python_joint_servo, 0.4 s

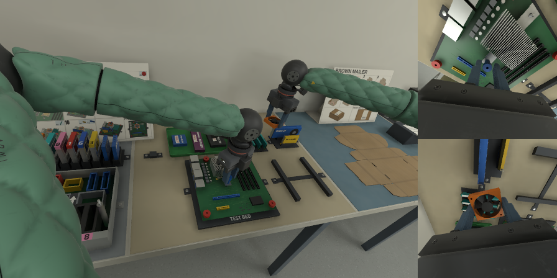R joints 91 48 -89 99 -90 91 -59, 812 -250 933, 0 0 -100, -94 -35 0, 59. L joints 102 31 -109 123 92 -74 -63, 590 13 877, 0 0 -100, 46 -89 0, 27. Torso joints 586. Base. Camera 208 247 1380, 72 -27 -64, -23 -96 14
right.servo_j([1.581, 0.831, -1.557, 1.732, -1.568, 1.587, -1.029])
right.gripper.move(0.059)
left.servo_j([1.789, 0.548, -1.900, 2.153, 1.607, -1.290, -1.098])
left.gripper.move(0.027)
torso.move(0.586)
base.move(0.000, 0.000, 0.000)

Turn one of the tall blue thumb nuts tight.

right.gripper.move(0.053)
left.servo_j([1.804, 0.544, -1.916, 2.153, 1.612, -1.275, -0.184])
